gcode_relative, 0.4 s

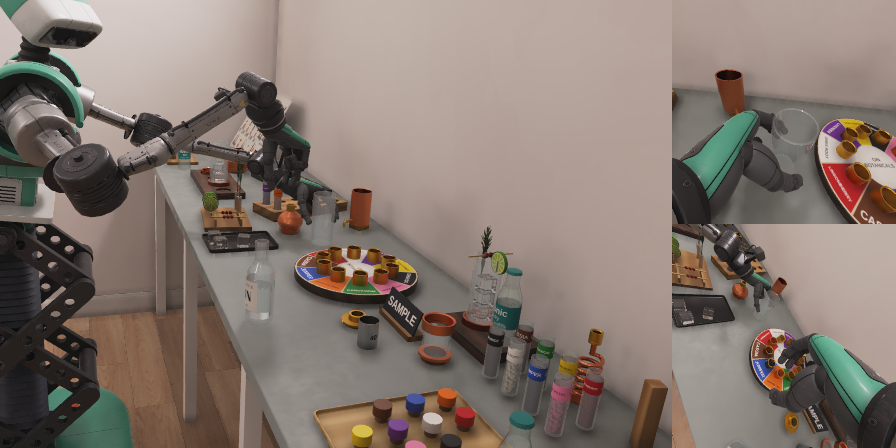R 516 -363 249, 0 0 -100, 82 57 0, 40, tips 15 19 124, 23 74 125, 6 74 125, -10 40 66, -21 39 60. L 715 -102 80, 18 -69 -70, -97 -25 0, 67, tips 15 -5 125, 23 -87 125, 6 -88 126, -10 -40 66, -22 -40 59. Base. Camera 140 -1578 568, 37 88 -30, 93 -36 7

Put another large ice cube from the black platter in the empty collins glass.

T1 G91 G1 X0.0 Y0.0 Z0.0 A0.0 B0.0 C0.0 S40.2
T2 G91 G1 X0.0 Y0.0 Z0.0 A0.0 B0.0 C0.0 S58.4
T2 M100 (thumb) 0.2 -5.1 0.0
T2 M100 (index) 0.5 0.0 0.0
T2 M100 (middle) 0.0 3.1 -0.4
